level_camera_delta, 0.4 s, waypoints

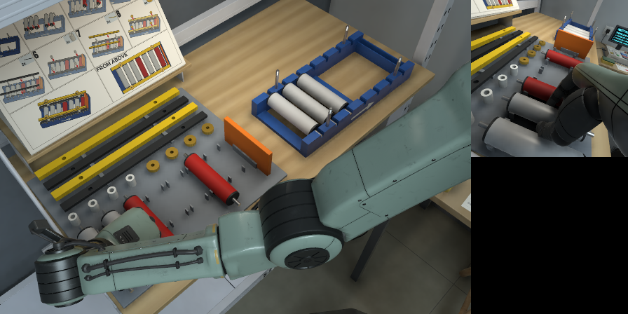R -222 818 418, -22 94 28, 73 -3 68, 17, tips 21 32 148, 20 83 150, 8 52 88, -13 48 78. Base. Camera 855, -1 80 61, 100 1 0

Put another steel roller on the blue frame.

R501492501499500499484t500517496i502483496m500500493r500500495 B500500500
